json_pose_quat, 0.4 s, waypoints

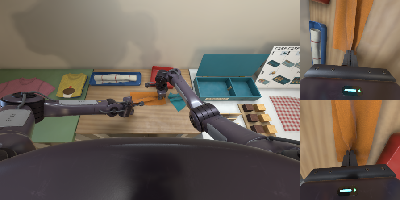R 528 -70 19, -11 -1 -99, 98 15 -11, 2. L 483 132 24, 59 0 -81, -80 -14 -58, 2. Base. Head 0 62. Camera 121 1 756, 47 0 -88, 0 -100 0
{"right": {"position": [0.528, -0.070, 0.019], "rotation": [0.036, -0.652, -0.756, 0.040], "gripper": 0.002}, "left": {"position": [0.483, 0.132, 0.024], "rotation": [0.201, -0.718, 0.624, -0.234], "gripper": 0.002}, "base": [0.000, 0.000, 0.000], "head": [0.000, 1.082]}

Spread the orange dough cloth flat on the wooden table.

{"right": {"position": [0.505, -0.080, 0.021], "rotation": [0.040, -0.673, -0.738, 0.036], "gripper": 0.001}, "left": {"gripper": 0.006}, "head": [-0.001, 1.081]}
